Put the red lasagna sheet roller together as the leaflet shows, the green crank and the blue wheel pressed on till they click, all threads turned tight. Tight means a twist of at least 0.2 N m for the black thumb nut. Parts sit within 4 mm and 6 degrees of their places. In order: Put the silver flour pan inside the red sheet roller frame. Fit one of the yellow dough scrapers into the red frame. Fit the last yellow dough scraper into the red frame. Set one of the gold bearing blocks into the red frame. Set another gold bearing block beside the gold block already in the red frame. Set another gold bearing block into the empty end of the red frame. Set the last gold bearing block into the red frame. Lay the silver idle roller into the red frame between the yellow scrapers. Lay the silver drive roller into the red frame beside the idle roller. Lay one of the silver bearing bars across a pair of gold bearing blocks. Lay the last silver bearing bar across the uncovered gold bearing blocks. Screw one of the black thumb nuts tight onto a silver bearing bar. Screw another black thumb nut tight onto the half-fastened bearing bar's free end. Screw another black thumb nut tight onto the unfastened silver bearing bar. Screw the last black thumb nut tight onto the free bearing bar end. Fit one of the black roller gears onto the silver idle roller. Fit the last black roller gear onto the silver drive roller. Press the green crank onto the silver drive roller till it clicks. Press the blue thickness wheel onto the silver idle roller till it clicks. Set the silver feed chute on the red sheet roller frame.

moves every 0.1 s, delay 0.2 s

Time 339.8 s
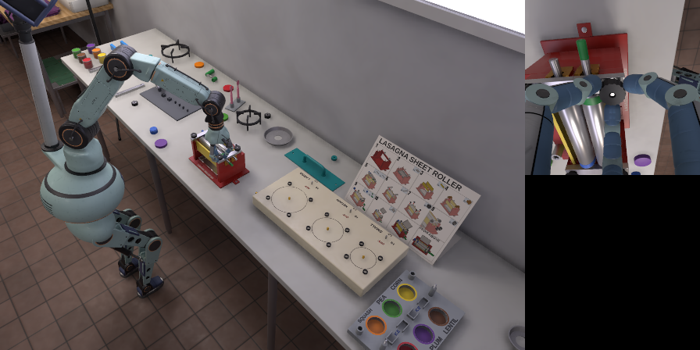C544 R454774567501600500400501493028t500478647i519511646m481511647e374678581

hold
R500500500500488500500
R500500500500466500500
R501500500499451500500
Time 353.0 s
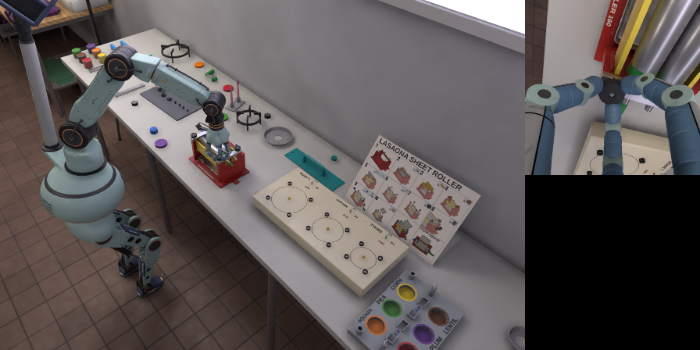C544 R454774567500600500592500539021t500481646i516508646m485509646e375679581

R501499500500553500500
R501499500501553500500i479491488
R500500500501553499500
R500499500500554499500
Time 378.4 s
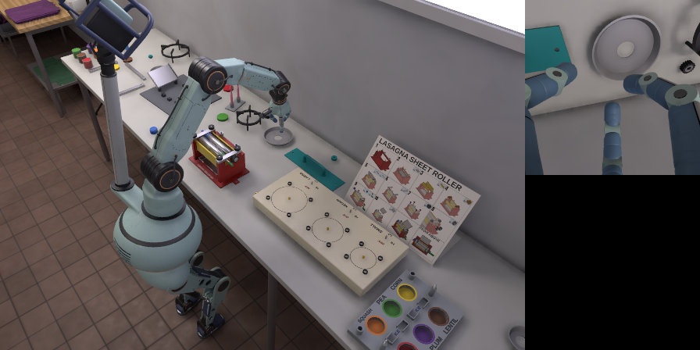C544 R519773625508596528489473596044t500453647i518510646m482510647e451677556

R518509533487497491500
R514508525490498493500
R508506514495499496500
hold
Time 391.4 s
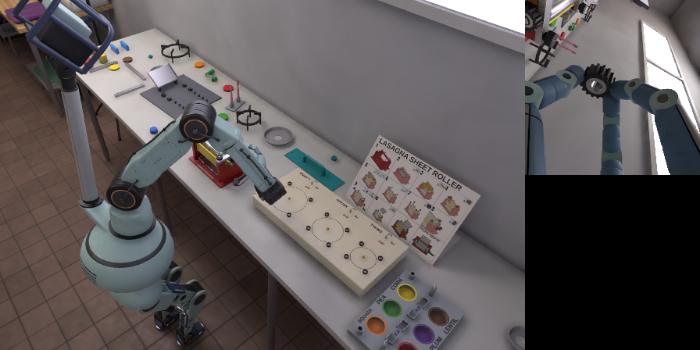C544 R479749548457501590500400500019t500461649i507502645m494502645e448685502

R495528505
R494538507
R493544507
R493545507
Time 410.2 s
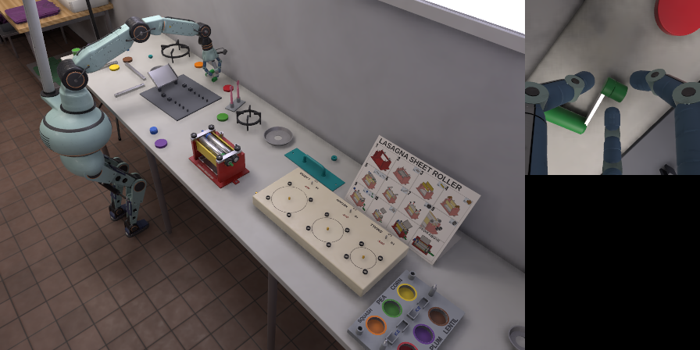C544 R432799775521598495439509421041t500471647i525514647m475514647e347717735

R500511500
R500508500
R500504500
hold
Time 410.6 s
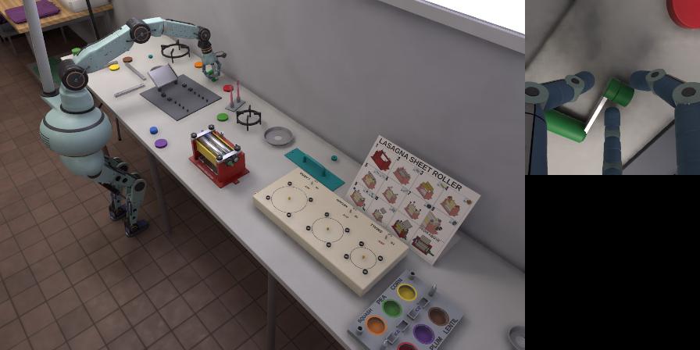C544 R432804776520598495439509421041t500471647i525514647m475514647e347719736

hold
R500500500t500505500i495498500m504498500
hold
Rt500505500i495498500m505498500
Rt500505500i495497500m505498500
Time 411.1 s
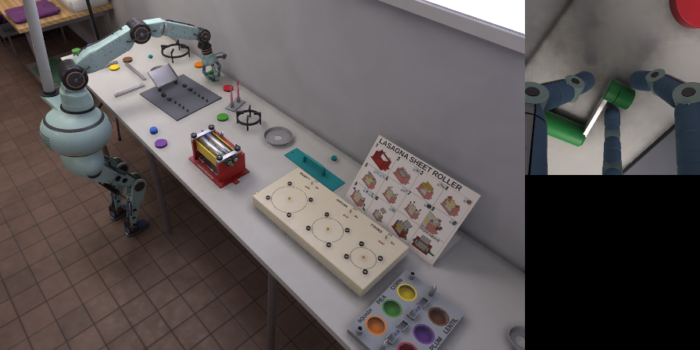C544 R431805776520598495439509421039t500473647i524513647m476514647e348719736

Rt500505500i495497500m504497500
Rt500505500i495497500m504497500
Rt500505500i499500500m501499500
Rt500505500
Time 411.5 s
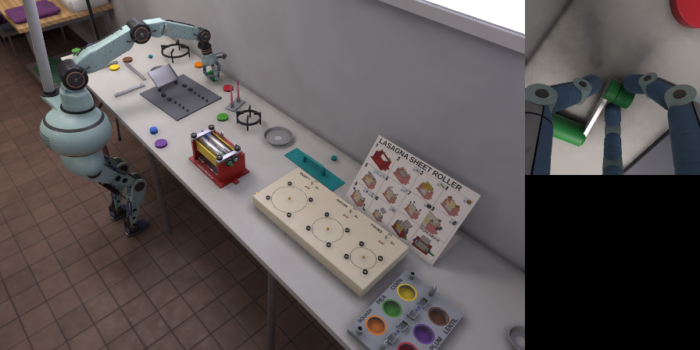C544 R431805776520598495439509421026t500480647i518510647m481511647e348719736

Rt500505500i500501499
Rt500505500
Rt500503498i493496497m507496497
Rt500507495i486492493m514492493
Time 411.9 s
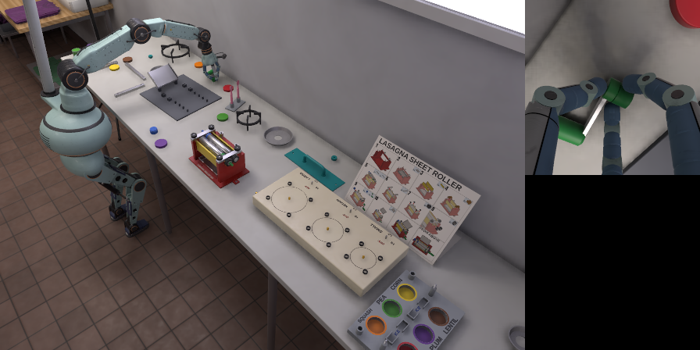C544 R431805776520598495439509421022t500485647i518510647m481510647e348719736

Rt500512492i480488489m520488488
Rt500513493m520490489
Rt500510495i484493492m517493491
Rt500507497i487495495m514495494
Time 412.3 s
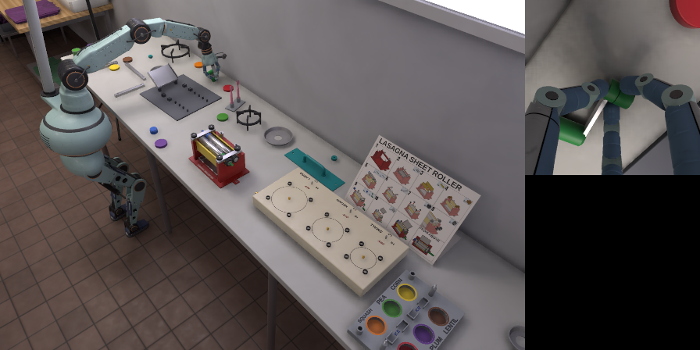C544 R431805776520598495439509421016t500488645i515507645m483508646e348719736

hold
Rt500508496
Ri486496494
R500498500500499500500
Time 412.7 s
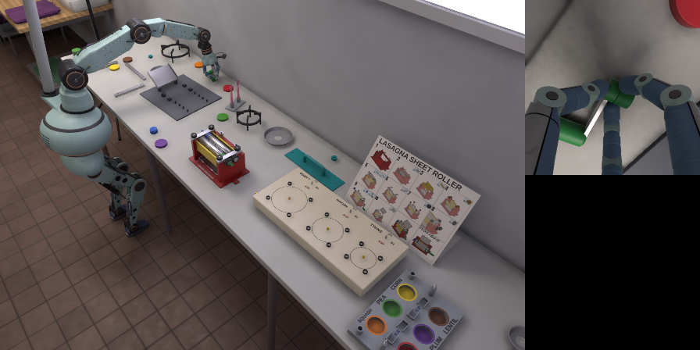C544 R431805776520598495439509421016t500487646i516507646m484508646e348719736

R498485500500498500500
R495470500499495500500
R493461498497484501500
R493460493495472501500
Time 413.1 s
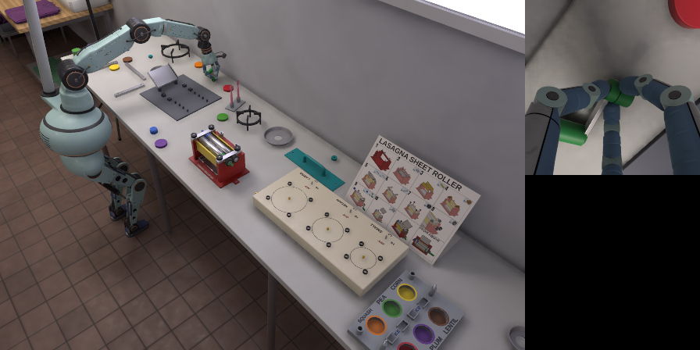C544 R431803776521598495440508420015t500489645i515508646m484508646e347718735

R494462485494467501500t500508496i485493492m516493492
R494466477493466501500t500509495i483492490m518492490
R495472472494466501500t500510494i481491489m520491489
R495476467494466502500
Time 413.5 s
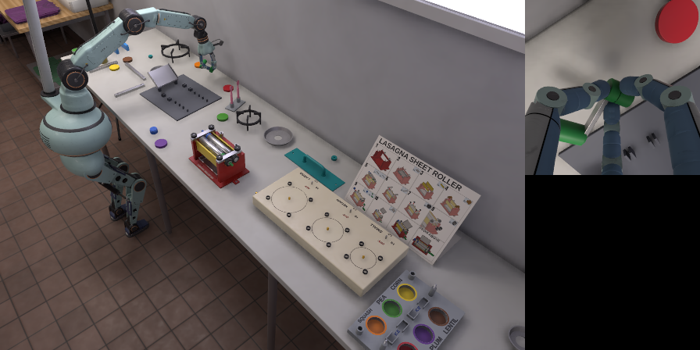C544 R428786773521598496472502404015t500489645i515508646m484508646e342705732

R495481463493466501500t500510495
R496484462493466501500
R496487461493466501500
R497489460493465501500
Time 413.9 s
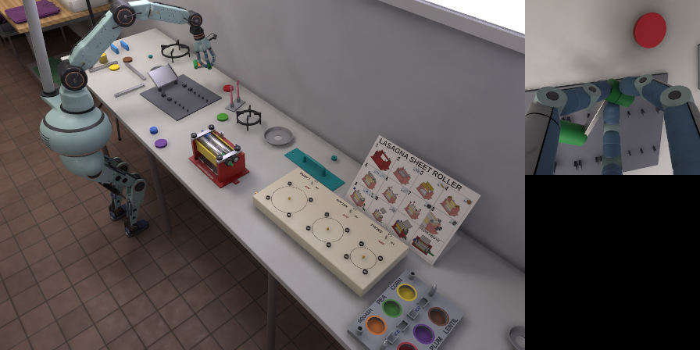C544 R426775759522598498523493403015t500489644i515508646m484508646e337692723

R497491459493465500500
R497492460493466500500
R498492460493467500500
R499493460493466500500
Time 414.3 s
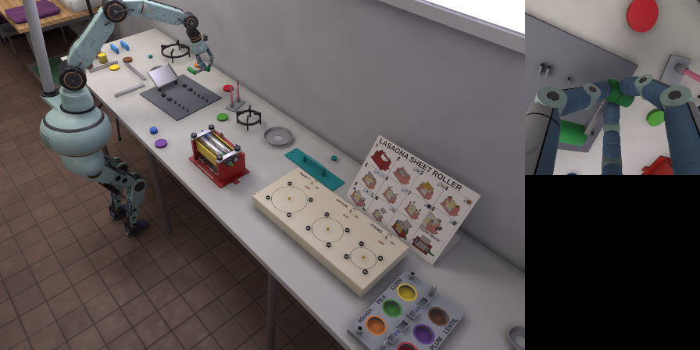C544 R424770741522597500569484429015t500489645i515508646m484508646e332683714

R500493459492465500500t500509495m521492488
R501493459492466499500
R502494459493466499500
R503494458493465499500
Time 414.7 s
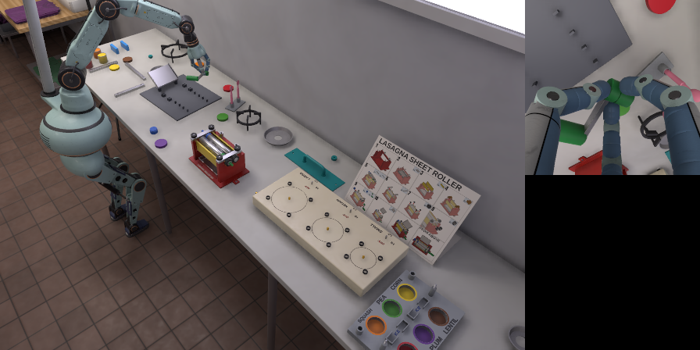C544 R423767723523597502594479474015t500489645i515508646m484508646e329678706

R505495459492466499500
R506495460492466499500
R507495460492466499500
R509495459492466498500
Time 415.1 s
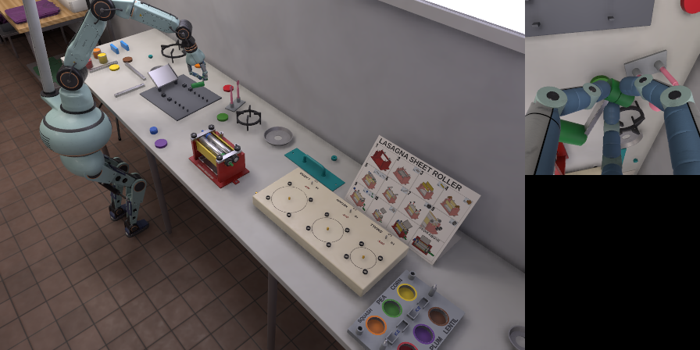C544 R424765705524597504594476526015t500489645i515508646m484508646e328676700

R510497459492465498500
R511497460492465498500
R513497461492466498500t500509496m522493488
R514498462493467498500
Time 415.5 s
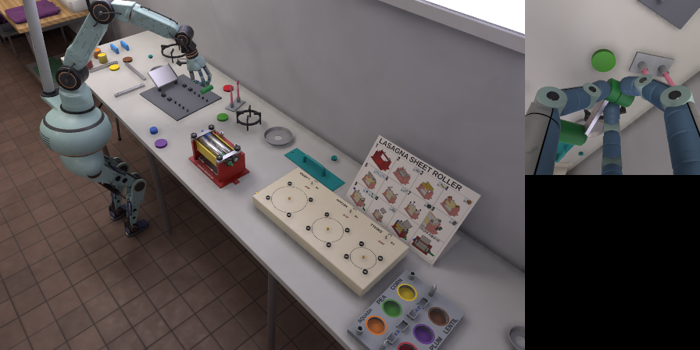C544 R428763688524597505567480571015t500489645i515508646m484508646e330677693

R515498462493466497500
R516498461492466497500
R517499462492466497500i480492489
R519500463492466497500
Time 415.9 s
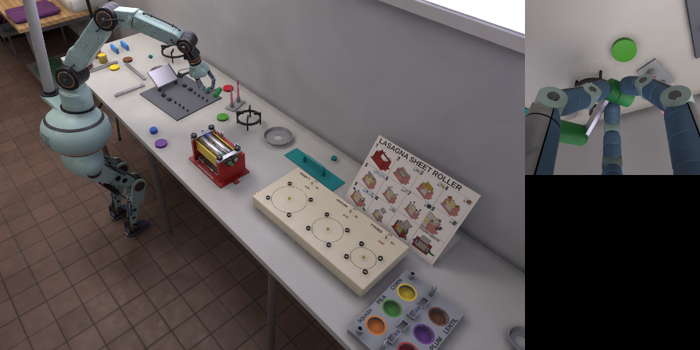C544 R434761671524597507522487597015t500489645i515508646m484509646e336681684

R520500463492466496500
R519500465493467496500
R517500469494471497500
R514500475494477497500
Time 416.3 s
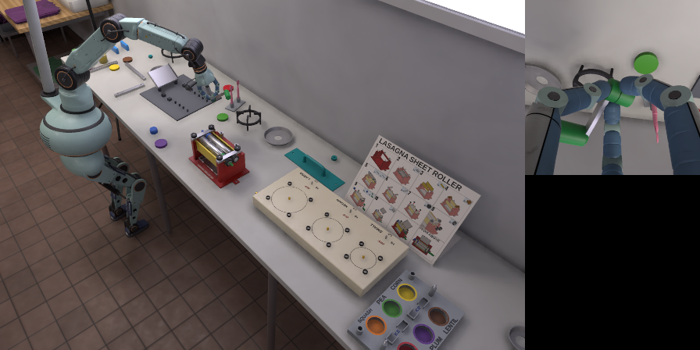C544 R441761654525597508471499596015t500489645i515508646m484509646e344691675

R508500486496487498500
R502500495499495499500
R500500500
hold
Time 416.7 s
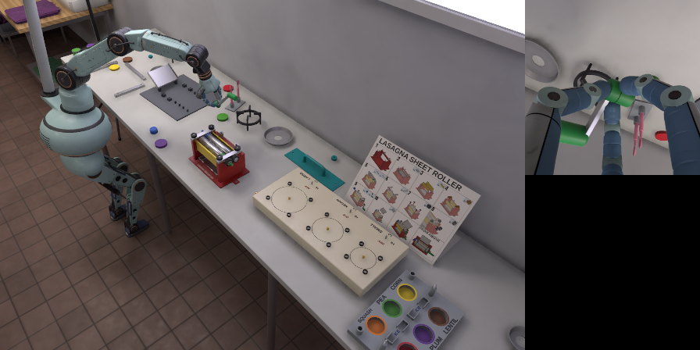C544 R447761643525596509441507580015t500489645i515508646m484509646e350701667

B499499500
Rt500508496i479493488 B494496500
B485490500
B475482500
